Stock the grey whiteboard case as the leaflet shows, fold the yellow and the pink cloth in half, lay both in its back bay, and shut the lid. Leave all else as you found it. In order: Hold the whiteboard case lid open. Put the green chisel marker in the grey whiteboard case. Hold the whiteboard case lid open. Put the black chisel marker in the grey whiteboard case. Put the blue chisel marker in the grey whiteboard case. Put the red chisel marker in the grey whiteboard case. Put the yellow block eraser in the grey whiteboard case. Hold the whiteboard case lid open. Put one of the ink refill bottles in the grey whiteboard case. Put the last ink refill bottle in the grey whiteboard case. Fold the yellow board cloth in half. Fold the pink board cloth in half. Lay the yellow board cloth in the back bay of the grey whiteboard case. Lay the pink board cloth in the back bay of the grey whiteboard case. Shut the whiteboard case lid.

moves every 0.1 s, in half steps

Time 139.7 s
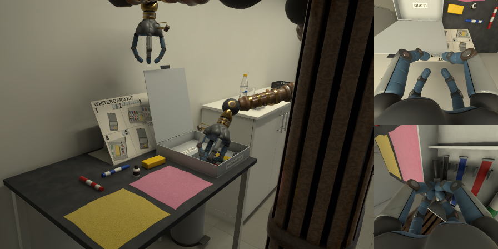C517 R529630525460577450589545499006t500485678i510498675m500510675r487499677e655540564 L457529586500600500514500401050t500535679i535500679m500465679r465500679e449468481

R501496491m500503502
R502488497m500503502
R502486504t500496500i506501501m500506502r497501500
R503486511t500488501i514500502m500513502r487501501
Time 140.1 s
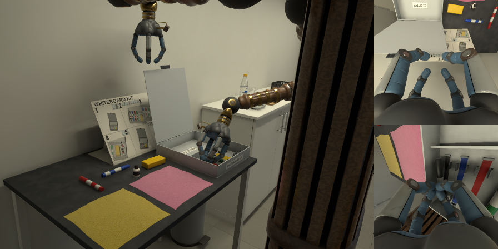C517 R529628526461577449589545499013t500483677i514500677m500515677r487500677e655539565 L457529586500600500514500401050t500535679i535500679m500465679r465500679e449468481

R501492514t500484502i519500502m500518502r481501502
R497498517t500487501r483500502
R495502516
R495500513
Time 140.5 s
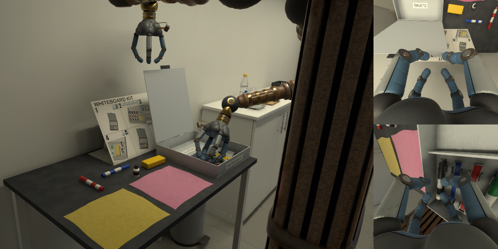C517 R529628530461576449589545499044t500468679i531500679m500531679r469500679e655538566 L457529586500600500514500401050t500535679i535500679m500465679r465500679e449468481

R498500508
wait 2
R500498496
Rt500502500i497500500m500497500r503500500
R503498495t500508500i492500500m500491500r509500500
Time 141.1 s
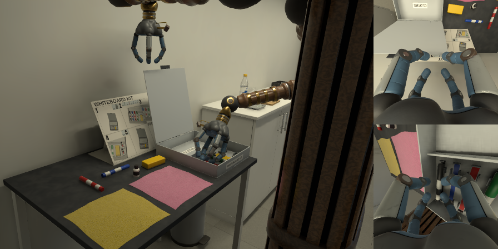C517 R528628531461576449589545499044t500468679i531500679m500531679r468500679e654538566 L457529586500600500514500401050t500535679i535500679m500465679r465500679e449468481

R505496491t500512500i488500500m500488500r512500500
R504496486t500512500i488500500m500487500r513500500
R501498482t500506500i494500499m500494499r506500499
R499498478t500504498i494500497m500493497r507500497
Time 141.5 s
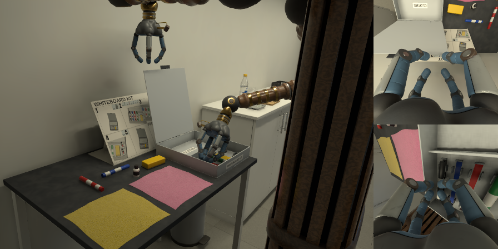C517 R529627529461577449589545499019t500481679i520500679m500519679r481500679e655538565 L457529586500600500514500401050t500535679i535500679m500465679r465500679e449468481

R499498478t500502500i497500500m500497500r503500500
R499502483502502501500t500501500i499500500m500499500r501500500
R498506485t500503499i496500498m500496498r504500498
R498512487t500501500i499500500m500498500r502500500
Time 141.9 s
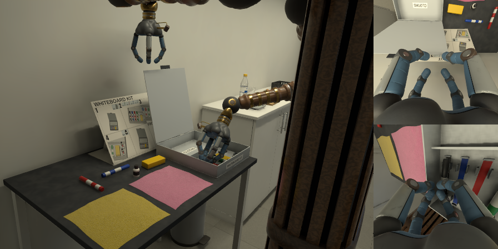C517 R529628525460577450589546499013t500483678i516500678m500516678r484500678e655539564 L457529586500600500514500401050t500535679i535500679m500465679r465500679e449468481

R496514491i499500500m500499500r501500500
R496510495t500502499i496500498m500496498r504500498
R496504500t500505498i492501496m501492496r508500496
R495504501t500506497i492501496m501492496r509500495
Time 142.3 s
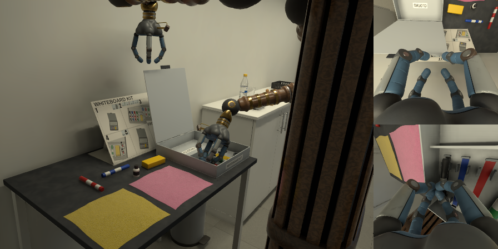C517 R528630525460577450589546499005t500486677i512499676m499511676r487499677e654541563 L457529586500600500514500401050t500535679i535500679m500465679r465500679e449468481

R495502501
R496502500i494501497r508501496
R496502500t500497502i505501503m501505503r497501502
R495502501t500500501i501501501m501501501r501501500
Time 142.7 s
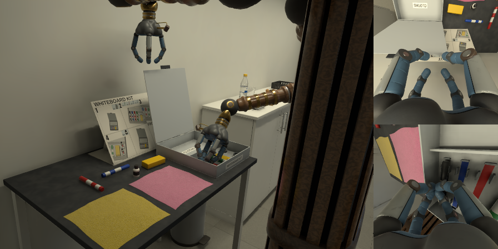C517 R527630525460577450589546499004t500487677i511499676m499510676r488499677e653541564 L457529586500600500514500401050t500535679i535500679m500465679r465500679e449468481

R495504501t500504498i496501498m501496498r506501497
Rt500506497i493501496m501493496r509501495
R498502499r509501495
R503492502
